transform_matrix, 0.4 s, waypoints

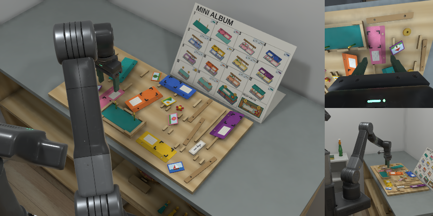R 585 232 79, -1 1 -100, 33 95 0, 68. Camera -380 -340 1145, 63 24 -74, 35 -94 0
matrix: -0.945 0.327 -0.006 0.585 0.326 0.945 0.006 0.232 0.007 0.004 -1.000 0.079; gripper: 0.068

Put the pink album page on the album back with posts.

matrix: -0.942 0.335 0.000 0.596 0.335 0.942 -0.002 0.228 0.000 -0.002 -1.000 0.064
